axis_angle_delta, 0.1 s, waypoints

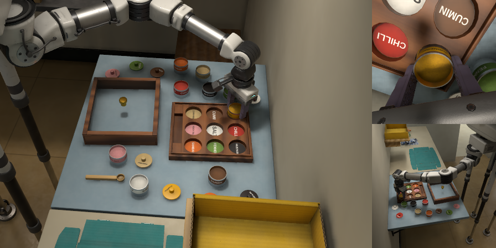R 858 -52 42, -1 0 -100, -50 87 0, 50. Base. Camera 573 -955 1026, 9 65 -75, 99 -11 2

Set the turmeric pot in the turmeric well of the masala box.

position: 0.0 0.0 -0.1; rotation: 0.68 -0.72 0.11 0.3; gripper: 7.0
base: 0.0 0.0 0.0
